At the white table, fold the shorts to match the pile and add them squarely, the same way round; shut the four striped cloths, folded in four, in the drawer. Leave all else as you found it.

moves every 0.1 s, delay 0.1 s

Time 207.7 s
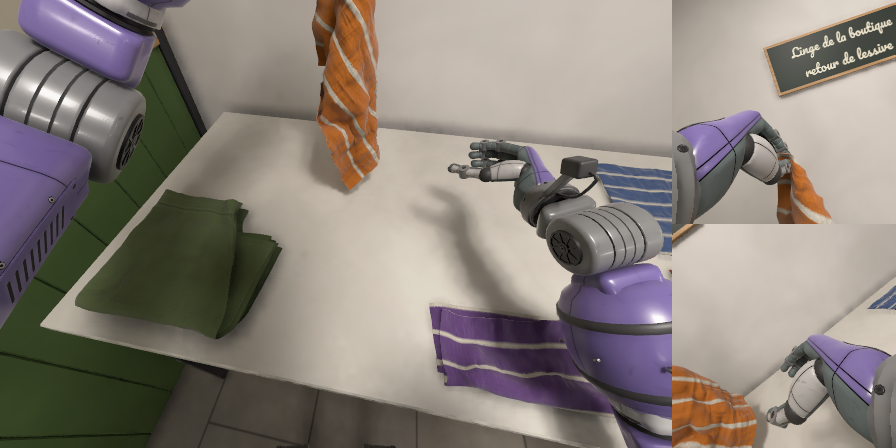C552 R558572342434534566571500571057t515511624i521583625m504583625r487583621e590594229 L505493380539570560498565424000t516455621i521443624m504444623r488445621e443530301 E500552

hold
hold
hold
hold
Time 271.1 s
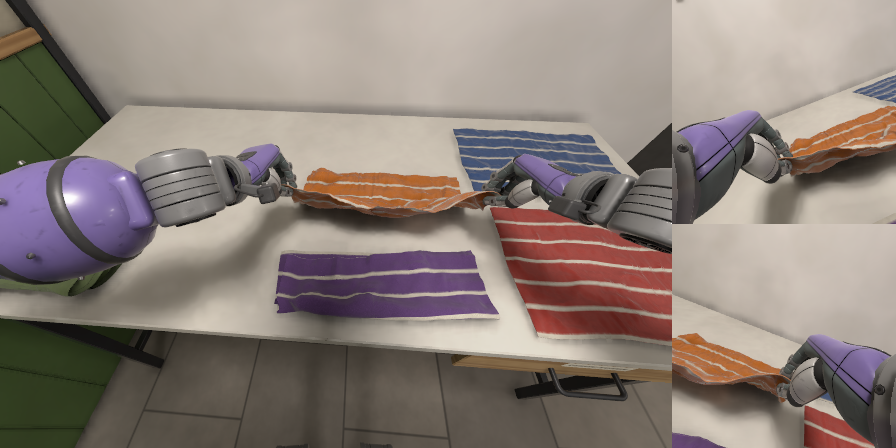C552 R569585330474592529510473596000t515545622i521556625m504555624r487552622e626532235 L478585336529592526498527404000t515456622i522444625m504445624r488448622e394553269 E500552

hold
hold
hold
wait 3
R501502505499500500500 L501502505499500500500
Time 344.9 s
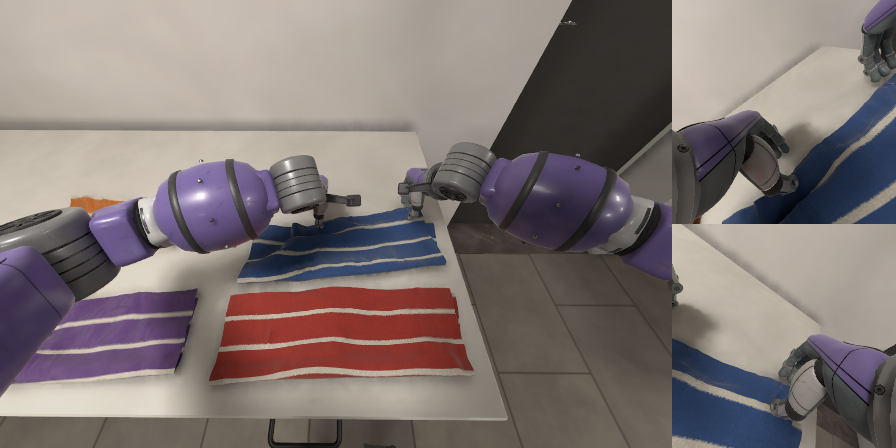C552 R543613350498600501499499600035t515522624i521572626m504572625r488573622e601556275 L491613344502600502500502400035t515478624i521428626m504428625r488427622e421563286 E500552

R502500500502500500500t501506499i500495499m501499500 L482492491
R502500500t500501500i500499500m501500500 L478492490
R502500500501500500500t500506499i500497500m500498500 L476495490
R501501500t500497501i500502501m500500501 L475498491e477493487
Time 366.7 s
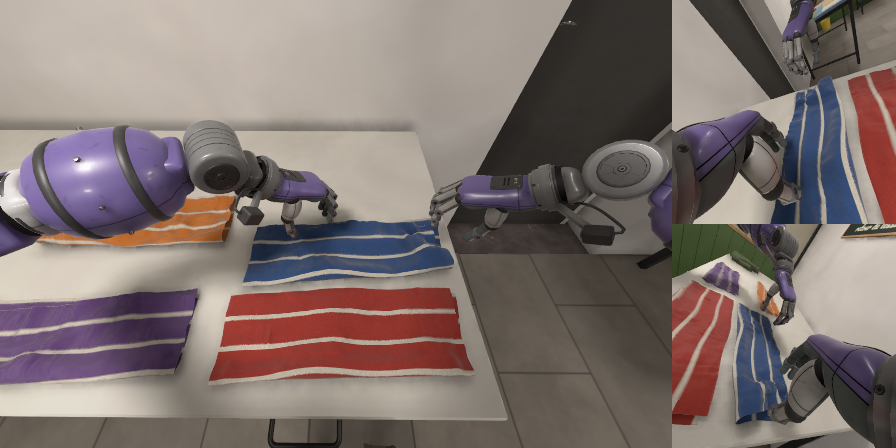C552 R555595321483598508413481546048t515515625i521578626m504578626r488579622e622540248 L489599327504600501415503448063t515492625i521414625m504414626r487413622e401549278 E500552

R508497483503515504500t500501500 L516505496500518500500
R508498483503514503500t500501500i500499500m500499500r500499500 L516505497500517500500
R507498484503514503500t500501500 L516505497500517501500
R507498484503514503500t500501500i500499500r500499500 L515505496500517501500e517500512
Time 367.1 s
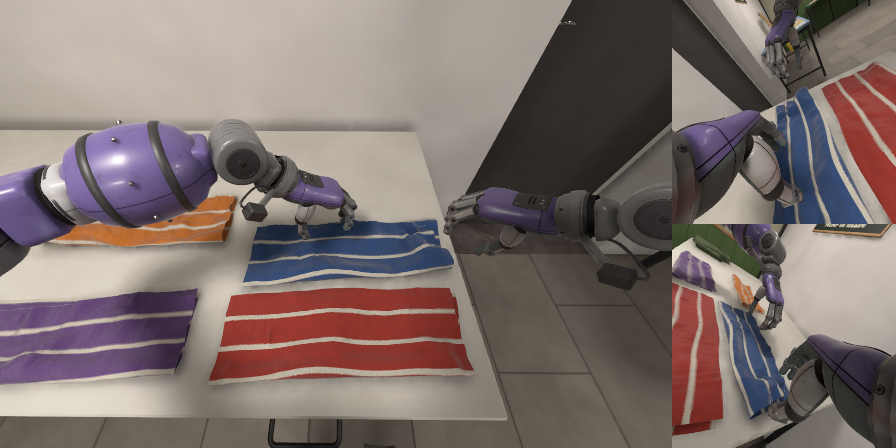C552 R558594314481597517426475562046t515516625i521577626m504577626r488578622e626533235 L496601325503600500404503472066t515494625i521413625m504413625r487412622e406550283 E500552

R506498486503512503500 L513504497500515500500
R504498490502508503500 L509503498500511500500
R501499494501505502500 L505503498499507500500
L502501500
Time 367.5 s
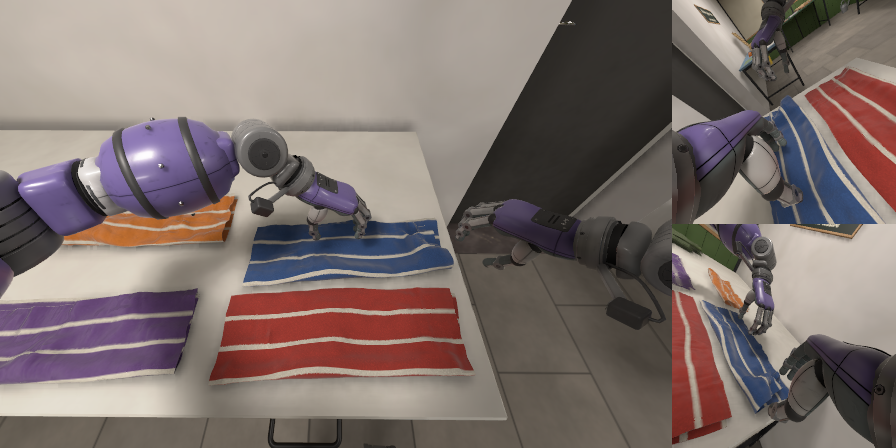C552 R561593309480595524438469572045t515517625i521577626m504577626r488577622e627527227 L501603324502600499400502492066t515494625i521413625m504413625r487412622e412551287 E500552

hold
hold
L502504500
L505509501
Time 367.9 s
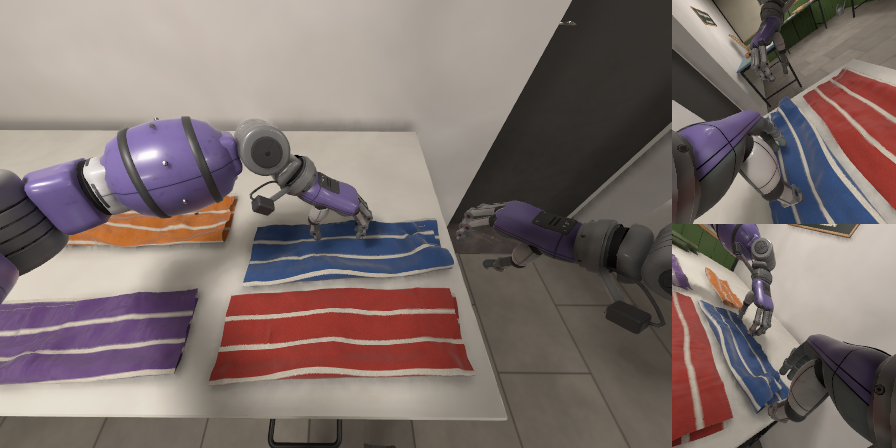C552 R560593309480595524439469573045t515517625i521577626m504577626r488577622e627527226 L502603324503600498400503493066t515494625i521413625m504413625r487412622e413551287 E500552

L508514501
L509517501
L508519501
L506519501
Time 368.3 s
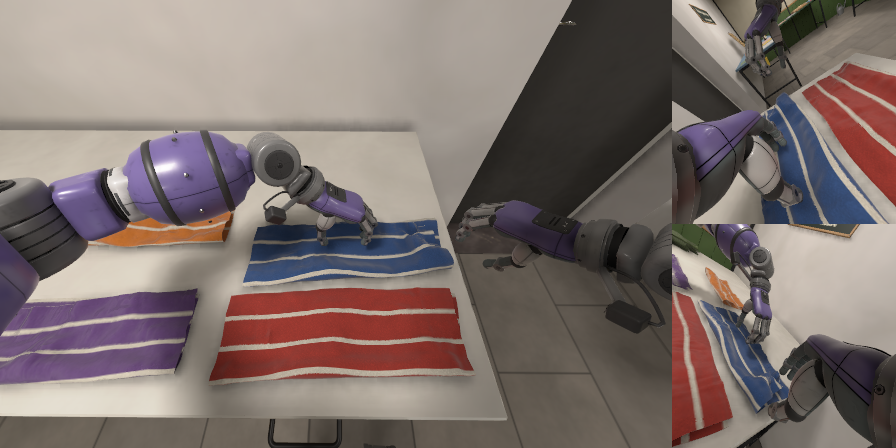C552 R560593309480595524439469573045t515517625i521577626m504577626r488577622e627527226 L505610324503600498400502493066t515494625i521413625m504413625r487412622e416554288 E500552

L503516501
L501512500
L500507500
hold
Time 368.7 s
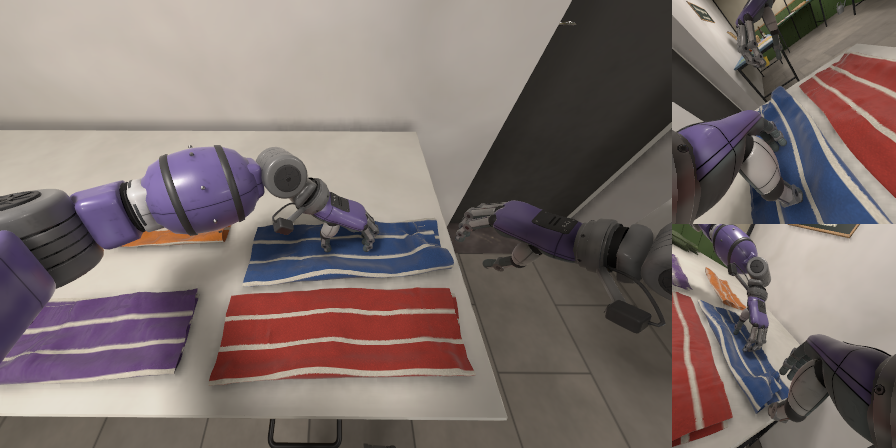C552 R560593309480595524439469573045t515517625i521577626m504577626r488577622e627527226 L506616324503600498400502493066t515494625i521413625m504413625r487412622e419558288 E500552

hold
L500501500i500501500r500503500
Lt501493500i500505500m500502500r500506500
Lt501486499i500508500m500504499
Lt501481499i500510500m500506499r500504500
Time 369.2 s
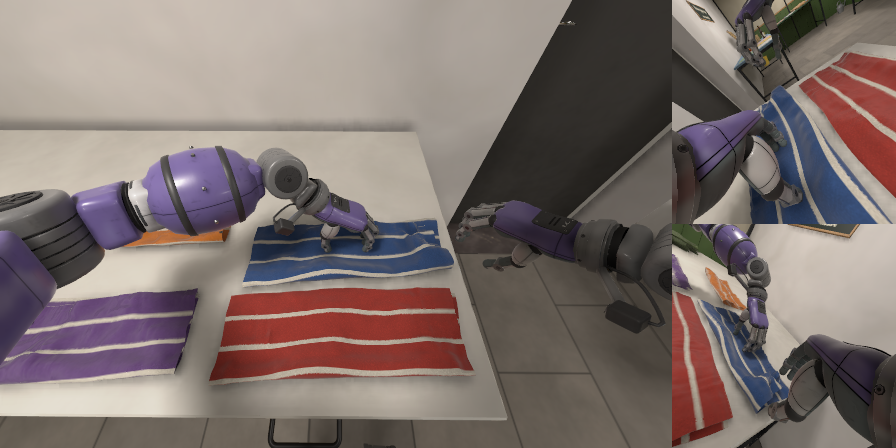C552 R560593309480595524439469573045t515517625i521577626m504577626r488577622e627527226 L506616325502600498400502493062t515492625i521416625m504414625r487416622e419558288 E500552

Lt501483498i500510499m500507499r500505500
Lt501486498i500510499m500509500r500508500
Lt500491498i500508499m500509500r500509500
Lm500507500r500508500
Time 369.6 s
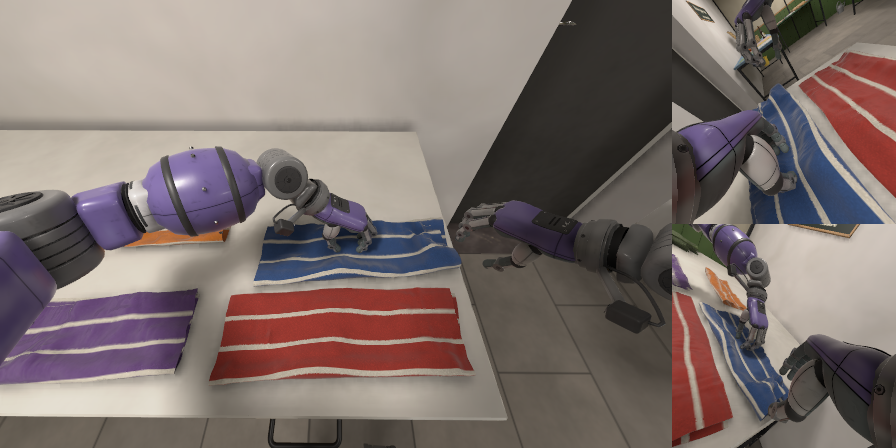C552 R560593309480595524439469573045t515517625i521577626m504577626r488577622e627527226 L506616324502600498400502493031t516472623i521429624m504424625r487424622e419558288 E500552

Lt500499500i500503500m500505500r500507500
Lt500502501r500505500
L500500500501500499500t500503501m500502500r500504500
Lt500500501i500502500m500503500r500504500
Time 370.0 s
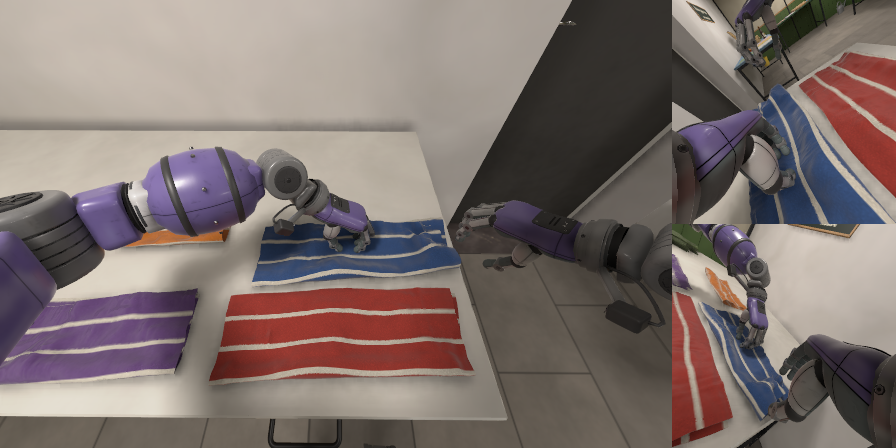C552 R560593309480595524439469573045t515517625i521577626m504577626r488577622e627527226 L506616324503600498400503493024t516470623i521433624m504430625r487433622e419558288 E500552

Lt500494499i500504499m500504499
Lt500490498i500506499m500505499
Lt501490497i500507499m500505499r500502500
Lt501492498r500503500
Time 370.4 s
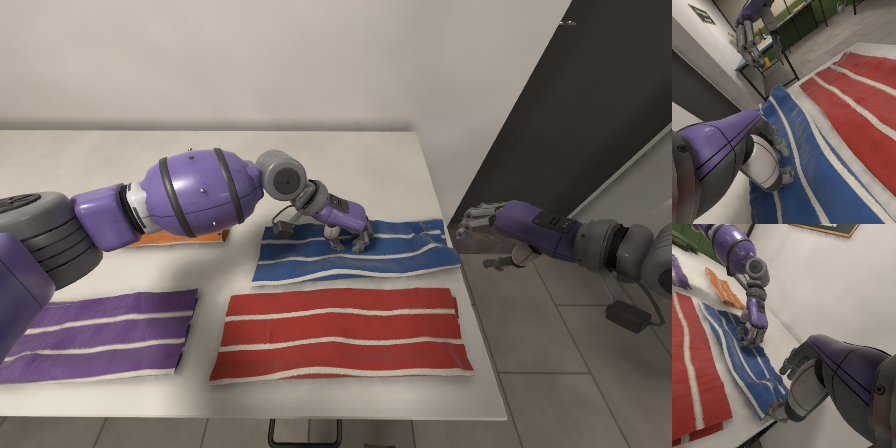C552 R560593309480595524439469573045t515517625i521577626m504577626r488577622e627527226 L506616324504600499400503493012t516464622i521438624m504435624r488436622e419558287 E500552

Lt500495499i499504499m500503500r500503500
Lt500496499i499503499m500503500r500503500
Li500503500m500503500r500503500
L500500500500500499500t499508505i501497503m500501502
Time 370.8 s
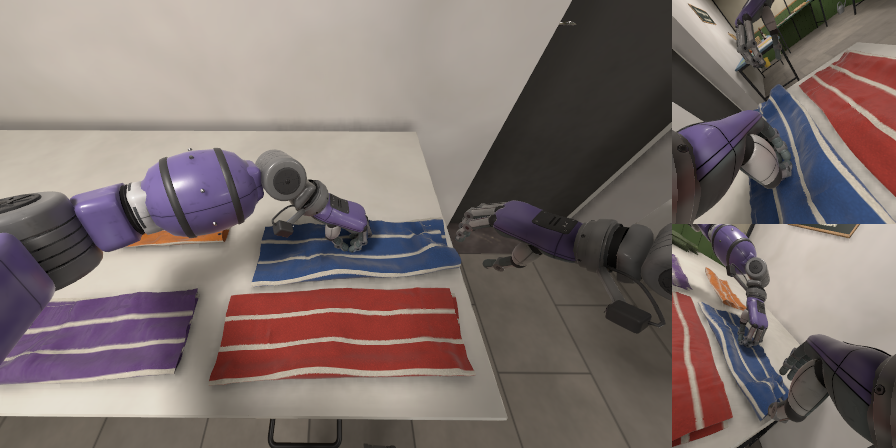C552 R560593309480595524439469573045t515517625i521577626m504577626r488577622e627527226 L506616324503600499400503493001t516457620i520443623m504439624r488440622e419558287 E500552

Li501497503m500502502
Lt499507503i500496501m500499501r500502500
Lt500494498i500505498m500503499r500505500
Lt501487495i499509497m500505498
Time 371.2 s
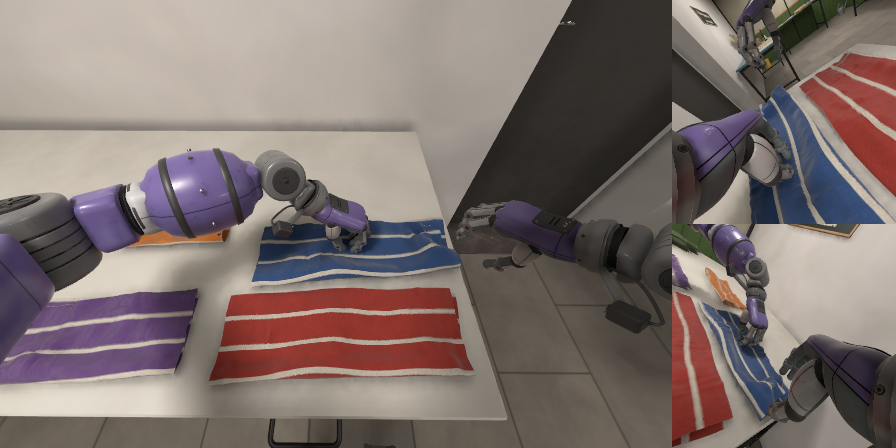C552 R560593309480595524439469573045t515517625i521577626m504577626r488577622e627527226 L506616325504600499400504493008t515463624i521440625m504440625r488442622e418559287 E500552

Lt501485494i499510497
Lt501490496
Lr500501500
Lt500505504i501500502m500501502r500506500
hold
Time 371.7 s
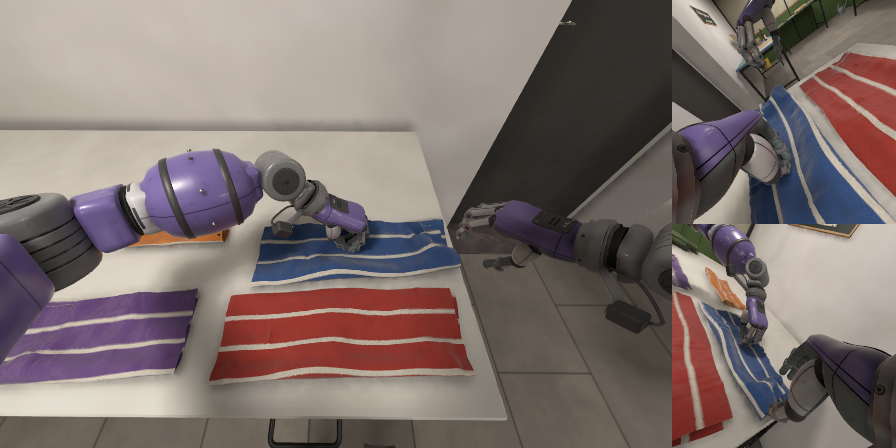C552 R560593309480595524439469573045t515517625i521577626m504577626r488577622e627527226 L506616325504600499400504493000t515454621i520445624m504445623r488446622e418559287 E500552

Lt500502502i500502501m500503501r500505500
Lt500497501i500505500m500505500
Lt500500501i500502500m500498500r500495500
L500499500t500506500i500498499m500495500r500492500
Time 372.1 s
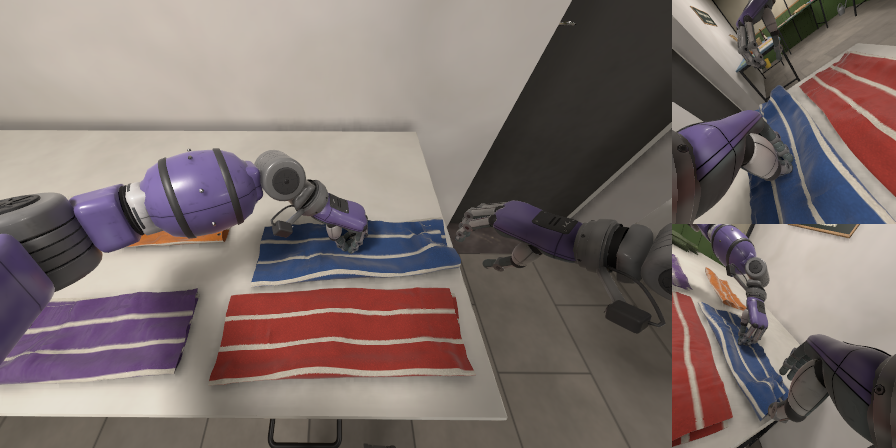C552 R560593309480595524439469573045t515517625i521577626m504577626r488577622e627527226 L506616325504600499400504493000t515457624i521446626m504448625r487452622e418559287 E500552

L500497500t500504500i500501499m500499500r500496500
L500494500500500501500t501509499i500496499m500496500r500494500
L501490500500500502500t500502500i500499500m500499500r500498500e500491505
L502489500t500506500i500493500m500494500r500493500e501490505
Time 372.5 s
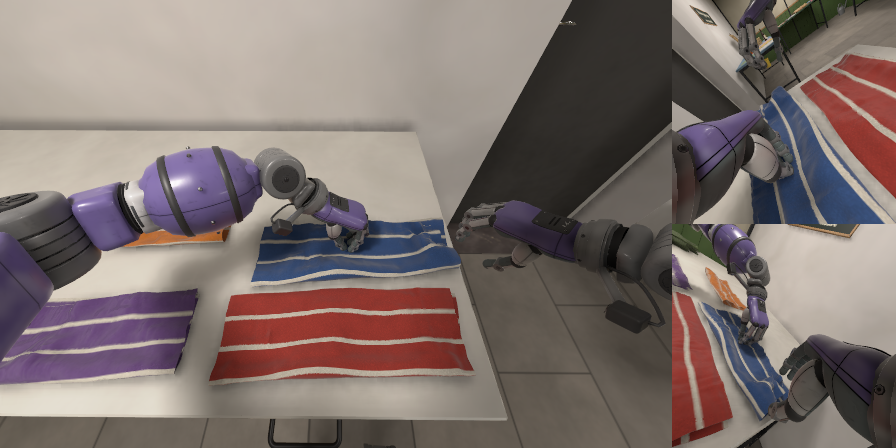C552 R560593309480595524439469573045t515517625i521577626m504577626r488577622e627527226 L506615324504600499400504493002t515462625i521446625m504445625r487446622e418558287 E500552

L502490500499500501500t500501500i500497500m500498500r500497500
L501494500t500506500i500493500m500493500r500492500
L501498500t500501500i500499500m500499500r500499500
L502499500t500506500i500494500m500494500r500494500
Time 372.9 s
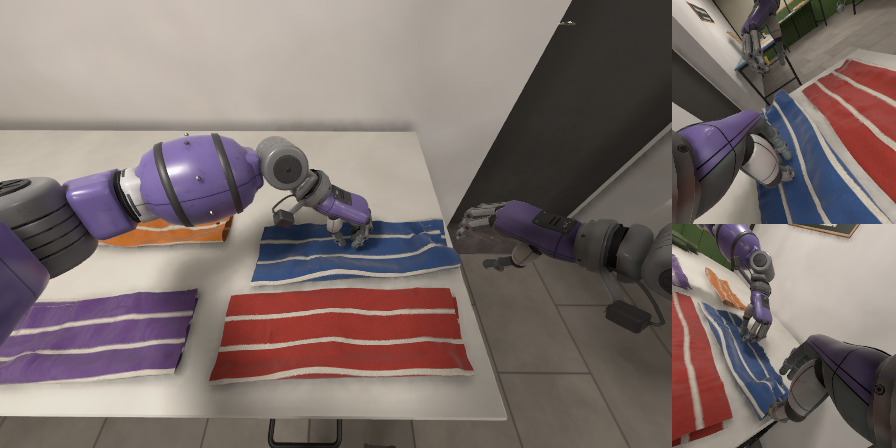C552 R560593309480595524439469573045t515517625i521577626m504577626r488577622e627527226 L507611324502600498400502493012t515467624i521440625m504440625r487439622e419555289 E500552

L502499500t500501500i500499500m500499500r500499500
L502500500t500506500i500494500m500494500r500494500
L502500500t500501500i500499500m500499500r500499500
Lt500506500i500494500m500494500r500494500
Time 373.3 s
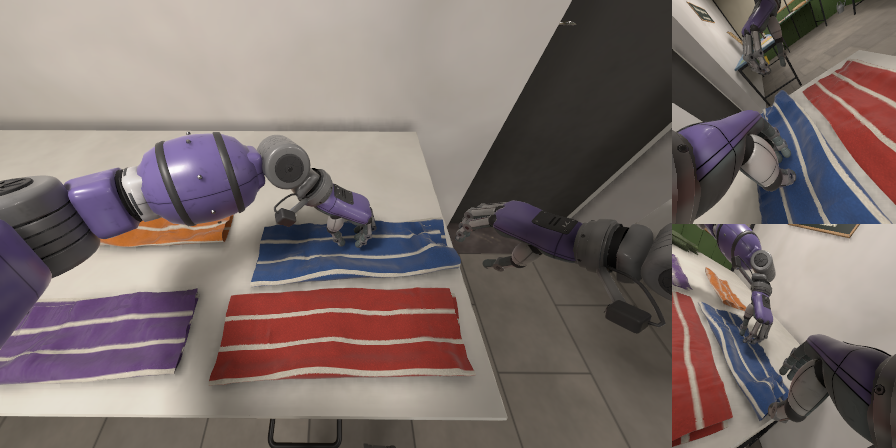C552 R560593309480595524439469573045t515517625i521577626m504577626r488577622e627527226 L508611324502600498400502493020t515471625i521436625m504435625r487435622e419555289 E500552

L501499500t500501500i500499500m500499500r500499500
L502499500t500506500i500494500m500494500r500494500
Lt500501500i500499500m500499500r500499500
L502500501t500506500i500494500m500494500r500494500
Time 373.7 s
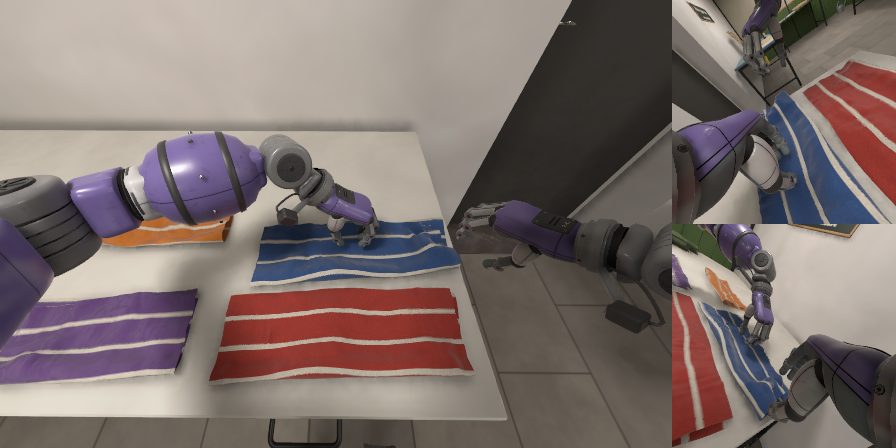C552 R560593309480595524439469573045t515517625i521577626m504577626r488577622e627527226 L508610324502600498400502493029t515475625i521431625m504431625r487430622e420555290 E500552

Lt500501500i500499500m500499500r500499500
L502500500t500506500i500494500m500494500r500494499
Lt500501500i500499500m500499500r500500499
L502499500t500506500i500494500m500495500r500495500
